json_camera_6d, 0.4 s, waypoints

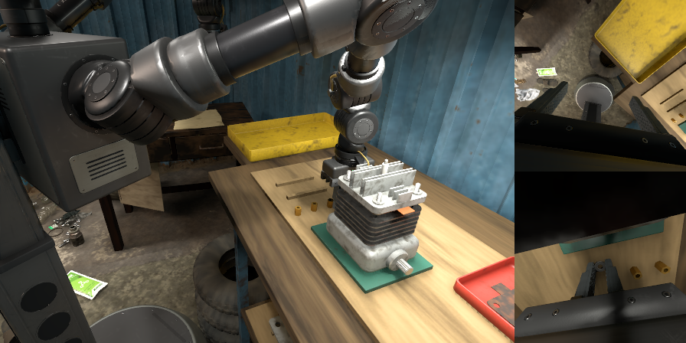R 207 80 733, 0 88 48, -93 18 -31, 18. L -146 -320 992, 0 88 48, 80 29 -53, 110. Camera 1297, 0 -88 -48
{"right": {"position": [0.207, 0.080, 0.733], "rotation": [0.360, 0.450, -0.817, -0.933, 0.176, -0.314], "gripper": 0.018}, "left": {"position": [-0.146, -0.320, 0.992], "rotation": [0.607, -0.382, 0.697, 0.795, 0.290, -0.533], "gripper": 0.110}}

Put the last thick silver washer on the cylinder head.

{"right": {"position": [0.213, -0.042, 0.656], "rotation": [0.361, 0.448, -0.818, -0.933, 0.175, -0.316], "gripper": 0.000}, "left": {"position": [-0.147, -0.320, 0.991], "rotation": [0.605, -0.384, 0.698, 0.796, 0.289, -0.532], "gripper": 0.110}}
